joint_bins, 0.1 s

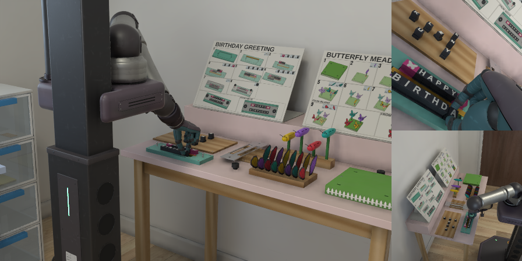R joints -43 86 -30 136 2 -72 49, 368 4 32, 12 0 -99, 99 -2 12, 3, tips 15 34 124, 16 58 125, 7 45 62, -10 42 57, -22 41 51. Torso joints 771. Base. Camera -1005 -1055 589, 77 57 -27, 60 -80 2

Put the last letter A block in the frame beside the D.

129 126 125 127 120 133 131 0 128 128 128 128 128 128 128 128 128 128 128 128 128 128 128 127 128 128 128
